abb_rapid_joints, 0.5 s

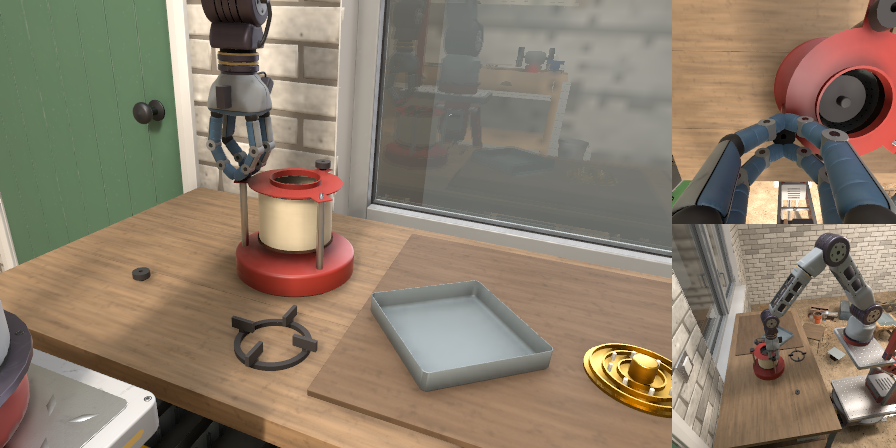R joints -8 34 106 0 40 97, 752 80 180, 0 0 -100, 2 -100 0, 0, tips 19 -3 145, 18 4 146, -18 3 145, -18 -6 144. Torso joints 522. Camera 119 -330 402, 86 33 -39, 38 -93 4
MoveAbsJ [-8.5,33.6,106.3,0.2,39.8,97.3], vmax, fine, tool0;
g_MoveTo 0.0;
Set_thumb [19.1,-2.9,145.2];
Set_index [18.4,4.1,145.9];
Set_middle [-18.4,3.3,144.5];
Set_ring [-18.4,-5.8,144.4];
Set_torso [522.2];

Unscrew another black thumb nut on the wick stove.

MoveAbsJ [-8.6,33.5,106.3,0.1,39.9,88.4], vmax, fine, tool0;
Set_thumb [18.1,1.2,143.1];
Set_index [18.4,-4.1,141.8];
Set_middle [-18.4,-1.1,142.4];
Set_ring [-18.4,-1.7,142.3];
